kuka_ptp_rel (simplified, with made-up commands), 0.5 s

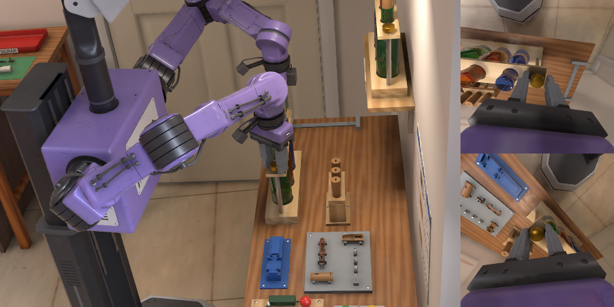R joints 129 7 66 94 104 87 166, 422 52 177, 0 0 -100, -88 48 0, 33. L joints -39 107 -127 126 71 113 -166, 394 285 178, 0 0 -100, -5 100 0, 34. Torso joints 638. Base. Camera 794 -1325 1288, -26 76 -60, 96 23 -13

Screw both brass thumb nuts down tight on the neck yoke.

R: PTP_REL {A1 -1.19, A2 0.38, A3 1.18, A4 -0.14, A5 -1.77, A6 1.27, A7 -40.48}
L: PTP_REL {A1 -2.08, A2 -0.31, A3 2.37, A4 0.02, A5 -0.77, A6 0.84, A7 40.74}
